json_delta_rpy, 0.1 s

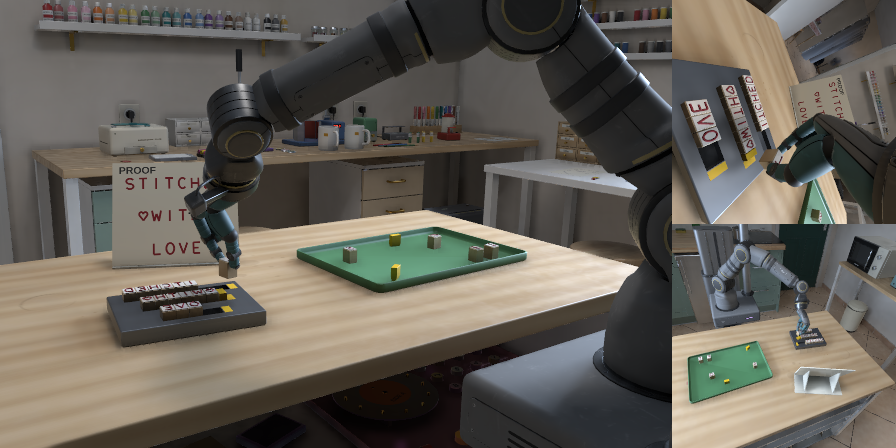R 484 309 72, 4 -31 -95, 99 16 -1, 7, tips 13 25 104, 14 52 105, 5 37 53. Base. Camera -278 638 307, 82 -53 -22, -54 -84 1

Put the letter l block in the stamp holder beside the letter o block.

{"arm": {"position": {"x": -8.1, "y": 7.8, "z": -0.8}, "rotation": {"roll": 0.0, "pitch": 0.0, "yaw": -3.2}, "grip": 0.00}}
